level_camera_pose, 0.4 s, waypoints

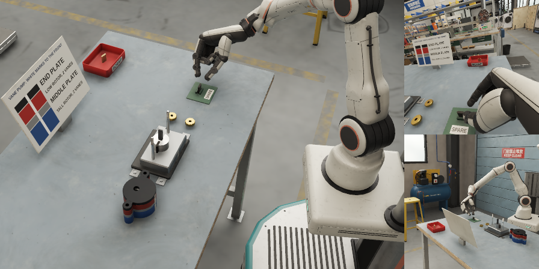R 49 1042 1271, -32 70 -64, -90 0 44, 3, tips 21 49 176, 22 84 178, 9 62 105, -14 57 94, -30 55 85. Base. Camera 1097, 3 72 69, 100 -4 0
R512760568468570436410500544003t500500500i500500500m500500500r500500500l500500500 B500500500

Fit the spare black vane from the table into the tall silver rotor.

R512762565469571437410500544003r500500499
